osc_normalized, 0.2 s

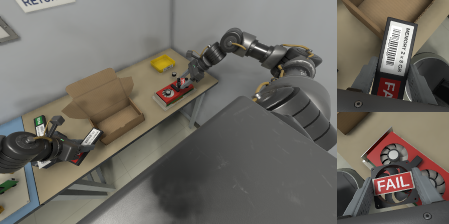R 467 -424 136, 37 51 -78, 82 -58 0, 60. L 440 112 134, 22 -36 -91, -86 -50 0, 47. Base. Head -38 57. Camera 103 -45 627, 44 -34 -83, -61 -79 0

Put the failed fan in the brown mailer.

[0.002, 0.005, -0.001, 0.000, 0.000, 0.000, 0.02, 0.000, -0.001, 0.002, 0.000, 0.000, 0.000, 0.25, -0.129, 0.003, -0.073, 0.000, 0.000]
